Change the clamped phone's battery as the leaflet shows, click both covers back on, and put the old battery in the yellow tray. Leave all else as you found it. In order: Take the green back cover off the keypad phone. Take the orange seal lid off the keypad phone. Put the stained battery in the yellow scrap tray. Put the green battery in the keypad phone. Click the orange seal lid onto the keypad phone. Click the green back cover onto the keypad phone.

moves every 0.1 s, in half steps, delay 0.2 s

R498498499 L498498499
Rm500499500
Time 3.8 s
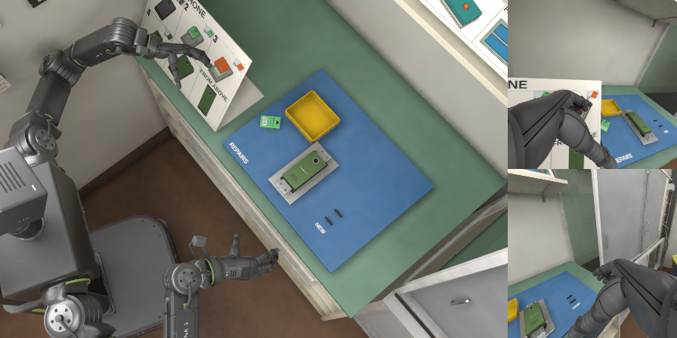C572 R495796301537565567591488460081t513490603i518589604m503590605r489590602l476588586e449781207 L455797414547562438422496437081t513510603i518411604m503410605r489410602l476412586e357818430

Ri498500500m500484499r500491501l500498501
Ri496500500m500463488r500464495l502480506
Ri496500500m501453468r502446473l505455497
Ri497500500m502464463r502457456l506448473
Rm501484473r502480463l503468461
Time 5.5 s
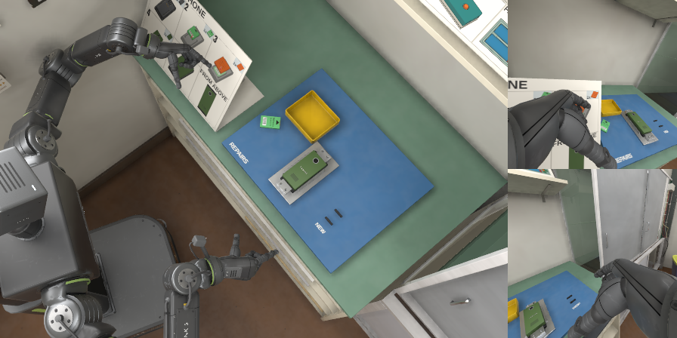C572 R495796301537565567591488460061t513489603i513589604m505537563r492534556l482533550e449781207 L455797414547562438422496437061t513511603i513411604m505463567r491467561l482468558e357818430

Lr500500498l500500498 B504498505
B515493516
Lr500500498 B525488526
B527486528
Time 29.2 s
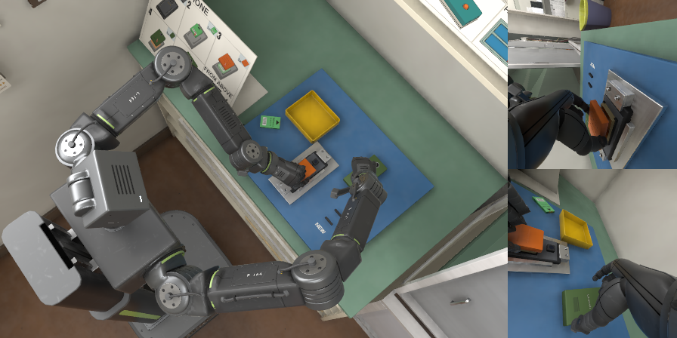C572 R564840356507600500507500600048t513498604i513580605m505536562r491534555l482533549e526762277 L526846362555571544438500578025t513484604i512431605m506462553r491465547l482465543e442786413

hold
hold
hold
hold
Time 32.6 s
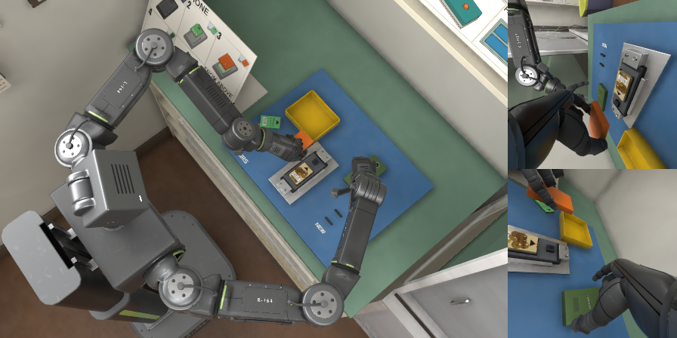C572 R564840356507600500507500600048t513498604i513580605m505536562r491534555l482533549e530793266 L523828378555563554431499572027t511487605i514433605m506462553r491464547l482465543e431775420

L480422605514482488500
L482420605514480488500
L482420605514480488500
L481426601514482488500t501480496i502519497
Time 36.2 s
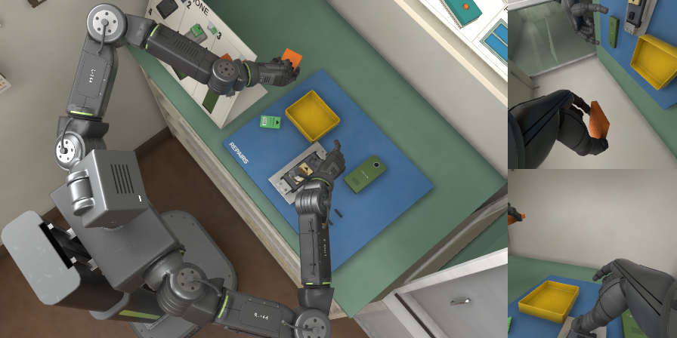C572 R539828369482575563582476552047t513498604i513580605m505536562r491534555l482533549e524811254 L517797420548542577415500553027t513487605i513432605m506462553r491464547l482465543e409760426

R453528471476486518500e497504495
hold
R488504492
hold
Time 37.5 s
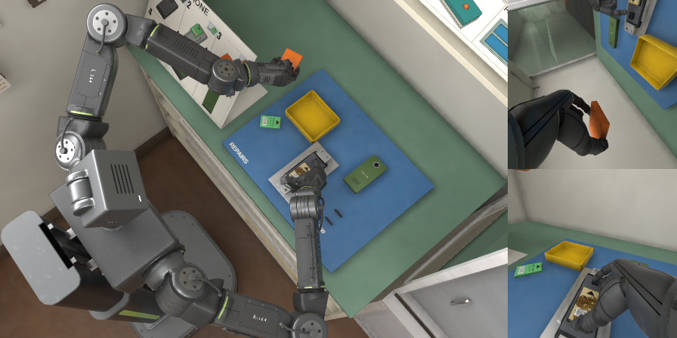C572 R528845362465583544579501562045t513500605i513579605m505536562r491534555l482533550e522815252 L517797420548542577415500553027t513487605i513432605m506462553r491464547l482465543e409760426

R498512499t500504500i500495500
Rt500499500i500495500
hold
Rt499499500i499495500
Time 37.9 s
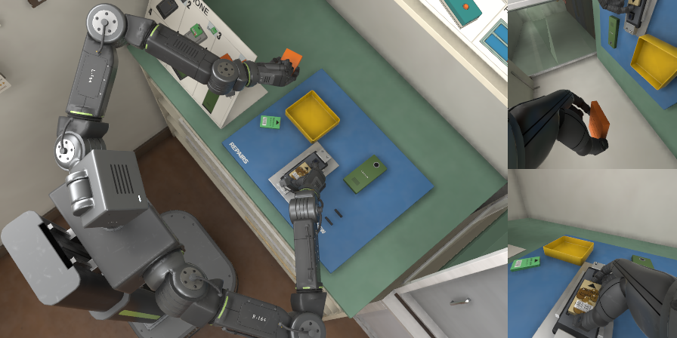C572 R528849362465583544579500562040t513503604i513574605m505536562r491534555l482533550e521817252 L517797420548542577415500553027t513487605i513432605m506462553r491464547l482465543e409760426

Ri500495500
R496502499500498500500i500494500
hold
Rt499503500i500497500
Rt499508500i500493500m500500499r500500499l500500499
Rt499513500i500488499m500500497r500500497l500500498
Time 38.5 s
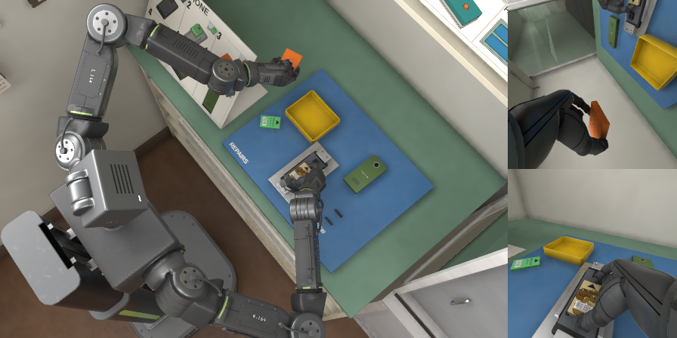C572 R528849362465583544578500562040t514502604i513572605m505536562r491534555l482533550e521817252 L517797420548542577415500553027t513487605i513432605m506462553r491464547l482465543e409760426

R496500499t499514500i500487499l501500498
R498498499i500486499m500500497l501500498
Rt499514500m500500497r500500498l501500498
R498496499r500500498
R498494499t500514500m500500497r500500498l500500498
R497484501
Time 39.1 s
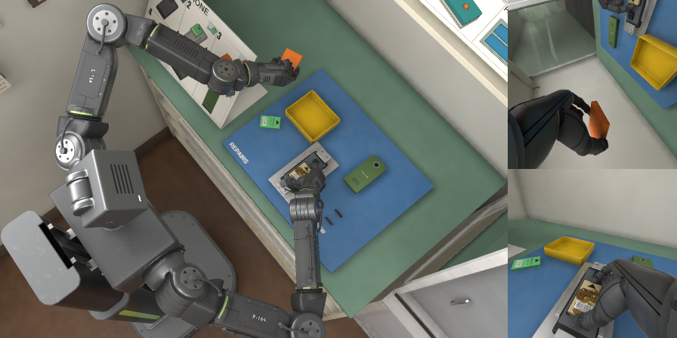C572 R528849362465583544578500562038t513503604i513571605m505536558r491534552l483533548e521817252 L517797420548542577415500553027t513487605i513432605m506462553r491464547l482465543e409760426

R499468504499498497500m500500497r500500498l500500498
R503460524497490495500
R509462553494478492500
R514474584493466489500m500501499r500501498l500501499
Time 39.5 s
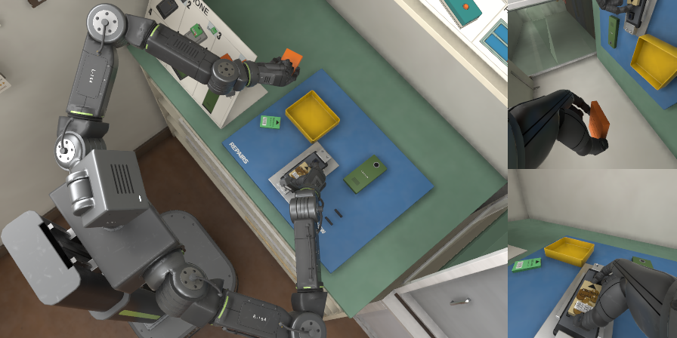C572 R528847362465583543578500562038t513503605i512571605m505537555r492534550l482533546e521817252 L517797420548542577415500553027t513487605i513432605m506462553r491464547l482465543e409760426

R517484602492458487500
R516492610492454485500
R517494612490452484500
R516496612491452482500r500501499l500501499
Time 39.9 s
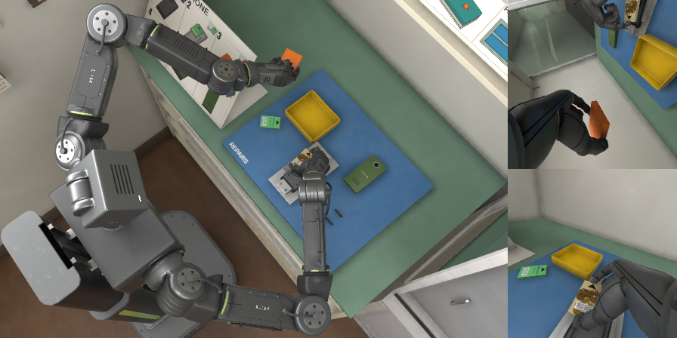C572 R530843373463586535567499574038t513503605i512571605m505537553r492534548l482534544e525815265 L517797420548542577415500553027t513487605i513432605m506462553r491464547l482465543e409760426

R517496612491452482500
R516498610493454483500
R515498605492456485500
R510500589494462486500
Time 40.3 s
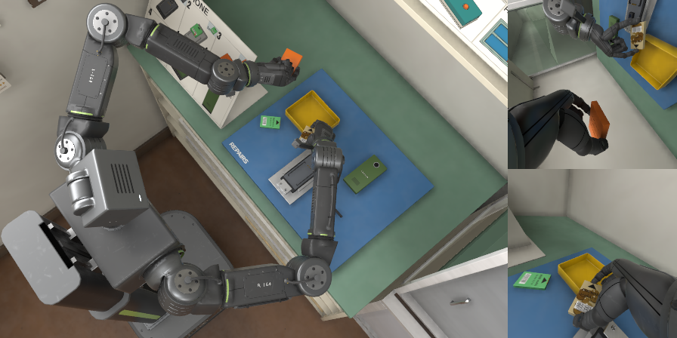C572 R533842390463591519545499589038t513503605i512571605m505537553r492535547l482534543e525813287 L517797420548542577415500553027t513487605i513432605m506462553r491464547l482465543e409760426

R505504564495472488500
R503506539
R501506517499494496500
hold
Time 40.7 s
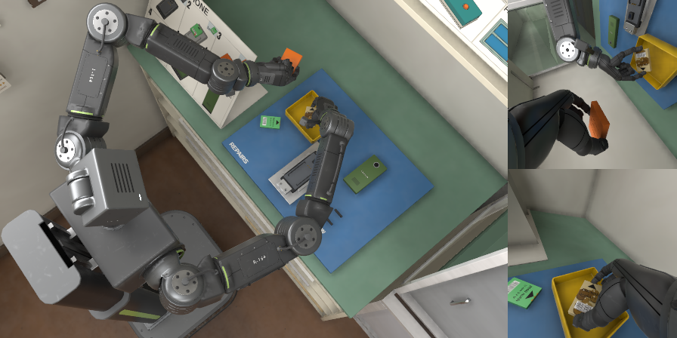C572 R536843406467594507523501597038t513503605i512571605m505537553r492535547l482535543e519807310 L517797421548542577415500553027t513487605i513432605m506462553r491464547l482465543e409760426

hold
hold
hold
hold
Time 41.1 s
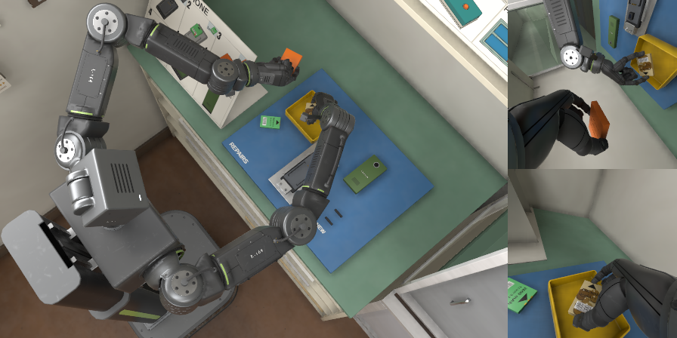C572 R536844408468595506520501598038t513503605i512571605m505537553r492535547l482535543e517806314 L517797420548542577415500553027t513487605i513432605m506462553r491464547l482465543e409760426

hold
R499498496
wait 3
R497508495
R497518495
R497534495
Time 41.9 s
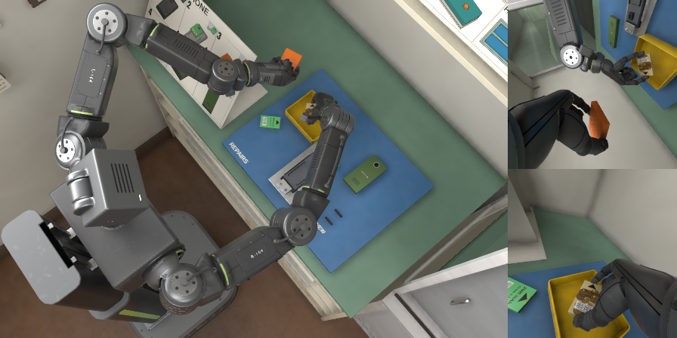C572 R536844408468595506520501598038t513503605i512571605m505537553r492535547l482535543e517806314 L517797421548542577415500553027t513487605i513432605m506462553r491464547l482465543e408760426

R497544495502500501500
R497542497
R497532497t500510500i501490500r500501500
Rt500503500i500497500
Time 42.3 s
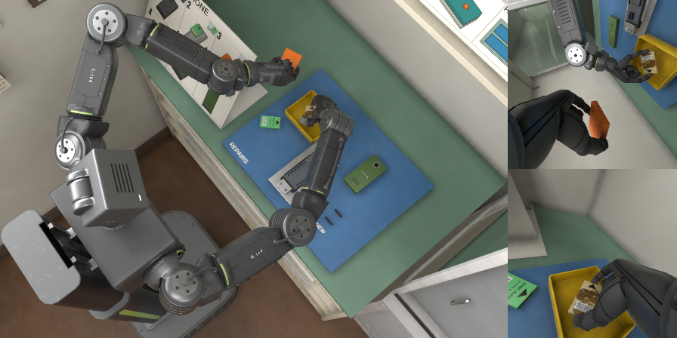C572 R536848407468595506520500598038t513503605i512571605m505537553r492535547l482535543e516809313 L517797421548542577415500553027t513487605i513432605m506462553r491464547l482465543e409760426

R497504497t500499500i500501500r500499500
Rt500499500i500501500r500499500
Rt500498500i500502500
Rt500498500i500502500
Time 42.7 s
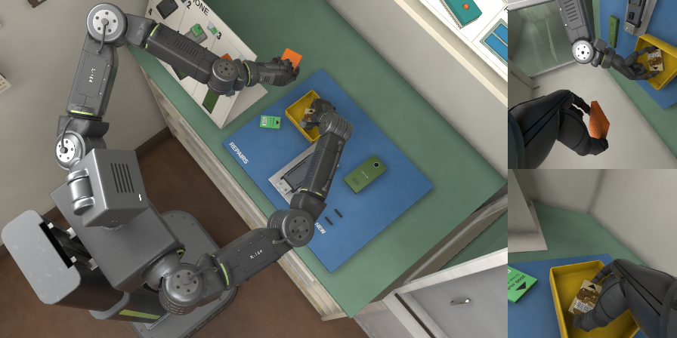C572 R536852407468594507520500598040t513502604i512572605m505537553r492536547l482535543e516811313 L517797421548542577415500553027t513487605i513432605m506462553r491464547l482465543e409760426

Rt500496500i500506500m500500501r500500501l500500501
Rt500498500i500506500m500499505r500498502l501498502
Rt500501500m500499506r500499505l500499504
R499494497t500501500m500499506r500499504
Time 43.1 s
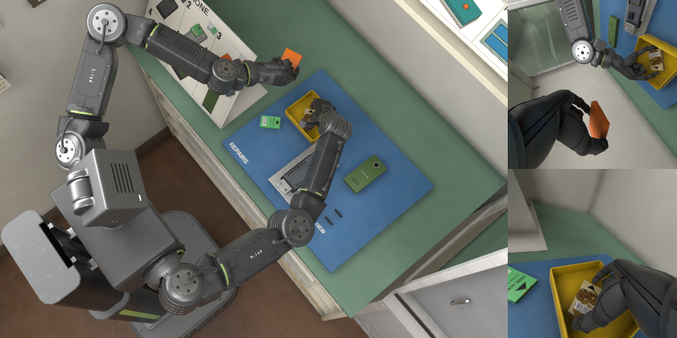C572 R536852407468595507520500598044t513499604i512575605m505537553r492535547l482535543e516811313 L517797421548542577415500553027t513487605i513432605m506462553r491464547l482465543e409760426

R499484497m500500505l500500502
R493466496r500500502l500500501
R485446495499498497500l500500501e514474490
R460440494499496491500t500505500i501495500r500500503l501500503
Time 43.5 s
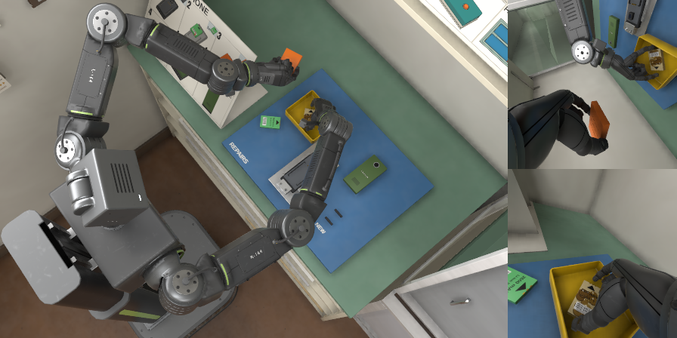C572 R536852407468595507520500598046t513499604i512579605m505536560r492533552l482533547e516810313 L517797421548542577415500553027t513487605i513432605m506462553r491464547l482465543e409760426

R427452492497494484500
R397472489496490478500t500505500i500495500
R380488488495490475500t500501500i500499500
R382502488497490476500t500505500i500494500m500500499
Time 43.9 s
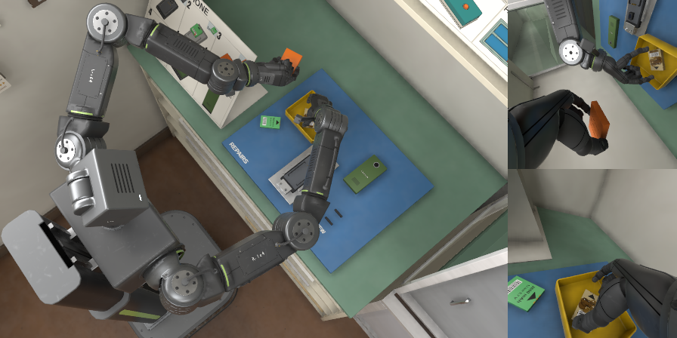C572 R531843407472596506519500598041t513502604i513576605m505536562r492533555l482533549e519807310 L517797421548542577415500553027t513487605i513432605m506462553r491464547l482465543e408760426

R394518490498490480500t500501500i500498500m500500501
R421530492498492487500t500503500i500496500m499500500
R450532493t501500500i500501500m500500501
R475526494t500501500
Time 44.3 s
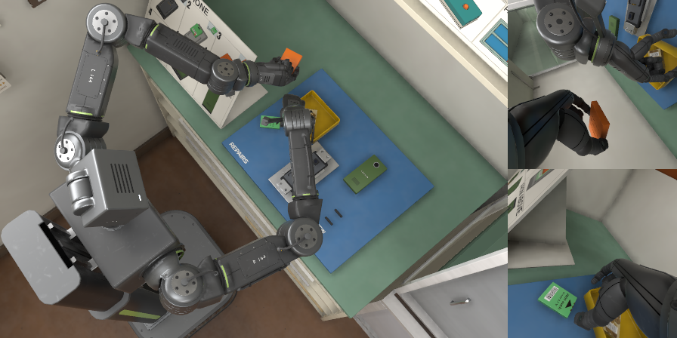C572 R513843405485599503514500599035t512506604i513571605m505536562r492533555l482533550e521808306 L516797421548542577415500553027t513487605i513432605m506462553r491464547l482465543e408760426

Rt500499500i500502500
R496506499
hold
hold
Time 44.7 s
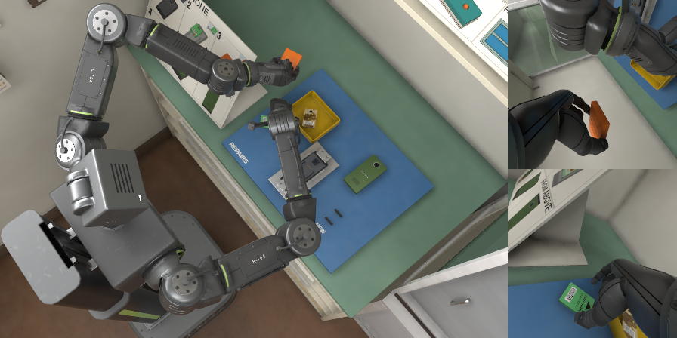C572 R507848405488599501512500599035t513507604i513572605m505536563r492533555l482533550e520810306 L517797421548542577415500553027t513487605i513432605m506462553r491464547l482465543e409760426

R499498497
R499500497
R499504497
R496512499
R494524498
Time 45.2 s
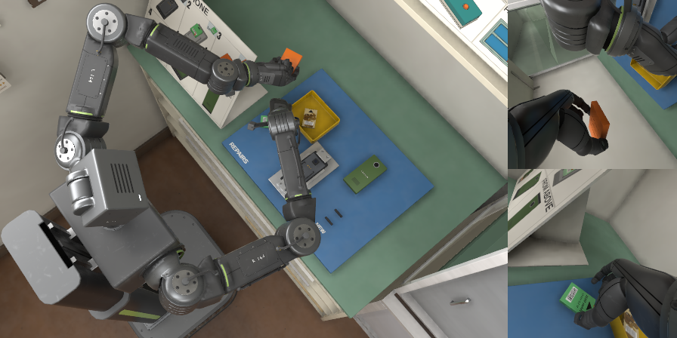C572 R507848405488599501511500599036t513506604i513572605m505536563r492533555l482533550e520811307 L517797421548542577415500553027t513487605i513432605m506462553r491464547l482465543e409760426

R492532500500502500500t500503500i500497500
R494530498t500505500i500495500
R496522499t500505500i500495500
Rt500505500i500495500
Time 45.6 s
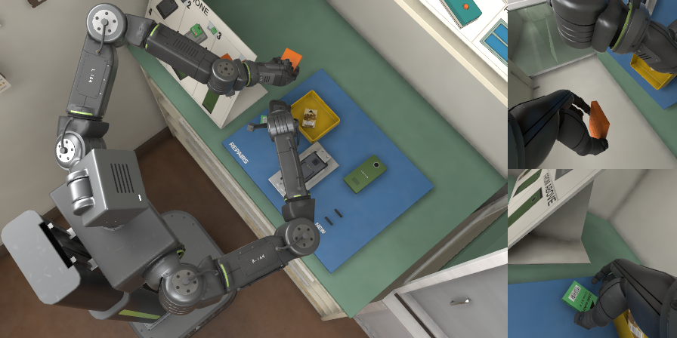C572 R506851405488599501512500599035t513506604i513572605m505536563r492533555l482533550e519812307 L517797421548542577415500553027t513487605i513432605m506462553r491464547l482465543e409760426

Rt500504500i500495500
R499502497t500504500i500495500
Rt500504500i500495500
Rt500504500i500495500
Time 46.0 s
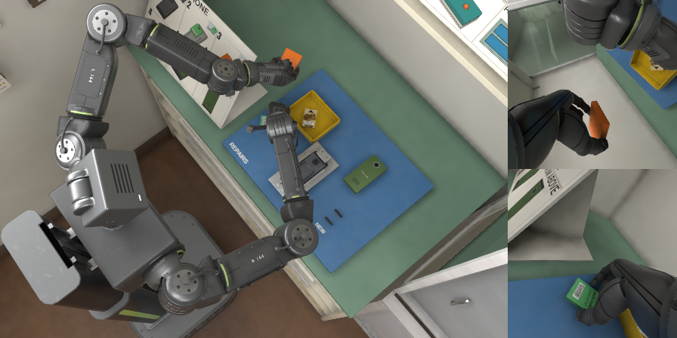C572 R506854405488599501512500599027t513511604i513566605m505536563r492533555l482533550e519814307 L517797420548542577415500553027t513487605i513432605m506462553r491464547l482465543e409760426

Rt500505500i500495500
Ri500495500
R499502497t500501500i500496500
Rt500505499i501494499m500500499
Rt500509499i501490498m500500497r500500498l500500498
Rt500510499
Rt501510499i501489498m500500497r500500497
Rm500500497l500500498
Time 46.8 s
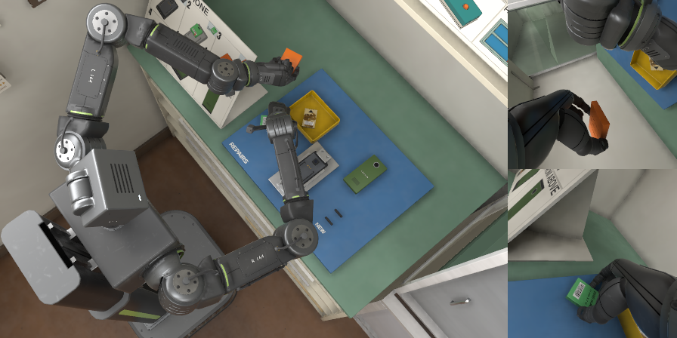C572 R506854405488599502512500599022t513514605i513561605m506536561r492533554l482533549e519814307 L517797421548542577415500553027t513487605i513432605m506462553r491464547l482465543e409760426

Rr500500498
R499502497501498498500m500500497r500500498l500500498
R497500497499496496500
R495498494499490489500m500500497r500500498l500501498
R494498492498484485500e504486501
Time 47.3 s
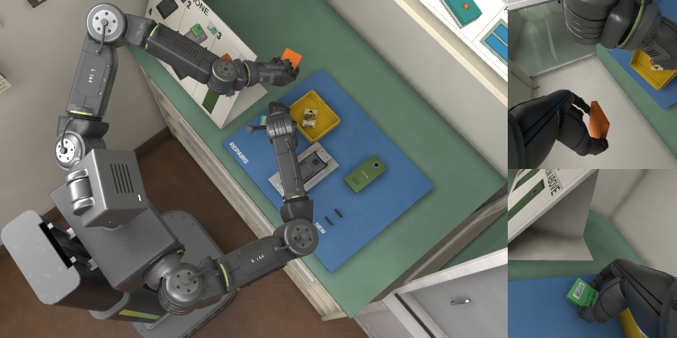C572 R506854405488599501512500599021t513515605i512561605m506537557r492533551l482533546e518814307 L517797421548542577415500553027t513487605i513432605m506462553r491464547l482465543e409760426

R492498487499478477500m500500498r500500498l500501498
R490500484500472473500
R488500484502468467500
R488500484502466465500t500510498m500501499r500501499l500501499
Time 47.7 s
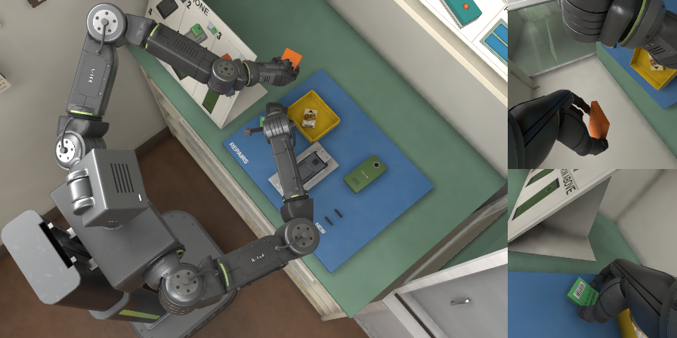C572 R505854404498600500503500600021t513515605i512561605m506537554r492533549l482534544e519812307 L517797421548542577415500553027t513487605i513432605m506462553r491464547l482465543e409760426

R487500481502464465500
R489500482504464466500
R489502480506464466500t500507499i502491498r499501499
R489502480508466467500t500509499i502490498
